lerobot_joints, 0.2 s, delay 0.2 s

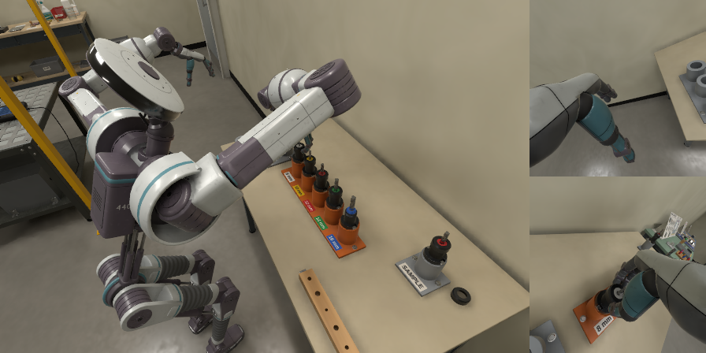R joints 145 17 -120 106 95 -98 160, 671 -45 163, 0 0 -100, 18 -98 0, 40, tips 21 27 153, 34 88 155, 9 87 154. L joints 95 96 -47 110 89 -70 16, 603 587 330, 0 0 -100, -100 0 0, 119, tips 22 14 152, 30 -130 154, 6 -130 154. Torso joints 386. Camera -47 -740 916, 44 59 -68, 74 -66 -10
{"right_j1.pos": 145.2, "right_j2.pos": 16.8, "right_j3.pos": -119.9, "right_j4.pos": 105.8, "right_j5.pos": 95.2, "right_j6.pos": -98.2, "right_j7.pos": 160.4, "right_grip.pos": 34, "right_thumb_x.pos": 20.9, "right_thumb_y.pos": 27.3, "right_thumb_z.pos": 152.9, "right_index_x.pos": 33.9, "right_index_y.pos": 88.5, "right_index_z.pos": 154.8, "right_middle_x.pos": 8.5, "right_middle_y.pos": 87.2, "right_middle_z.pos": 154.2, "left_j1.pos": 95.2, "left_j2.pos": 96.1, "left_j3.pos": -46.9, "left_j4.pos": 109.8, "left_j5.pos": 88.6, "left_j6.pos": -69.9, "left_j7.pos": 16.3, "left_grip.pos": 100, "left_thumb_x.pos": 21.6, "left_thumb_y.pos": 13.5, "left_thumb_z.pos": 151.9, "left_index_x.pos": 29.9, "left_index_y.pos": -129.7, "left_index_z.pos": 153.6, "left_middle_x.pos": 5.8, "left_middle_y.pos": -130.2, "left_middle_z.pos": 154.5, "t1.pos": 386.4}

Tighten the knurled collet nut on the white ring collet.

{"right_j1.pos": 145.5, "right_j2.pos": 17.3, "right_j3.pos": -119.8, "right_j4.pos": 107.1, "right_j5.pos": 93.0, "right_j6.pos": -97.4, "right_j7.pos": 157.3, "right_grip.pos": 37, "right_thumb_x.pos": 21.0, "right_thumb_y.pos": 25.2, "right_thumb_z.pos": 153.0, "right_index_x.pos": 34.0, "right_index_y.pos": 90.2, "right_index_z.pos": 154.7, "right_middle_x.pos": 9.4, "right_middle_y.pos": 89.0, "right_middle_z.pos": 154.3, "left_j1.pos": 95.2, "left_j2.pos": 96.2, "left_j3.pos": -46.9, "left_j4.pos": 109.8, "left_j5.pos": 88.6, "left_j6.pos": -69.9, "left_j7.pos": 16.3, "left_grip.pos": 100, "left_thumb_x.pos": 21.6, "left_thumb_y.pos": 13.5, "left_thumb_z.pos": 151.9, "left_index_x.pos": 29.9, "left_index_y.pos": -129.7, "left_index_z.pos": 153.6, "left_middle_x.pos": 5.8, "left_middle_y.pos": -130.2, "left_middle_z.pos": 154.5, "t1.pos": 386.4}
